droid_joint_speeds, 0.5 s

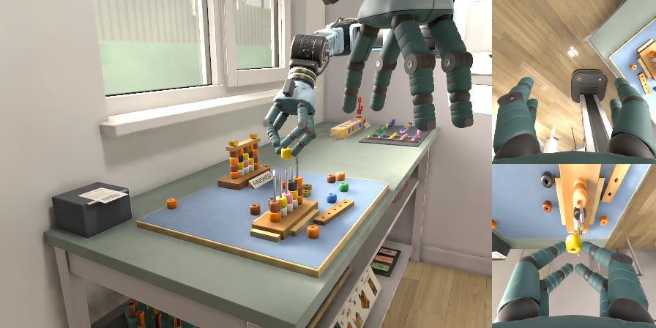R joints 101 77 -108 132 -101 50 104, 444 -182 174, 40 39 -83, -70 71 0, 18, tips 19 -17 131, 19 17 131, -19 9 128, -19 -9 129. L joints 114 48 -97 105 -72 97 -33, 446 185 289, 0 0 -100, 0 -100 0, 112, tips 19 66 131, 19 -66 131, -19 -66 131, -19 66 131. Torso joints 639. Base. Camera 684 526 337, -21 -94 -26, -97 23 -4

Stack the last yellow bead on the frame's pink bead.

[-0.04, -0.13, 0.02, -0.04, -0.07, -0.01, 0.13, 0.98, 0.000, 0.000, 0.000, 0.000, 0.000, 0.000, 0.000, 0.000, 0.000, 0.000, 0.000, 0.000, 0.00, 0.00, 0.00, 0.00, 0.00, 0.00, 0.00, 0.00, 0.000, 0.000, 0.000, 0.000, 0.000, 0.000, 0.000, 0.000, 0.000, 0.000, 0.000, 0.000, 0.000, 0.000, 0.000, 0.000]
